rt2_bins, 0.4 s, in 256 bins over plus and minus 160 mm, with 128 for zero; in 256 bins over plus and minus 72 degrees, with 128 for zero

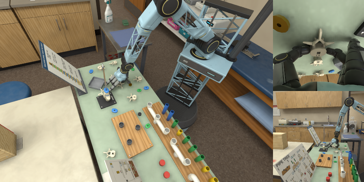R 519 -448 12, 8 -28 -96, 97 -20 14, 46, tips 0 -37 159, 30 106 172, 0 32 160, -30 108 170. Base. Camera 1106 129 934, -53 -34 -78, -62 78 8

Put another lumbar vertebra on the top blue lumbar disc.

0 128 128 141 128 128 128 203 128 128 128 128 128 128 128 128 128 128 126 129 128 128 128
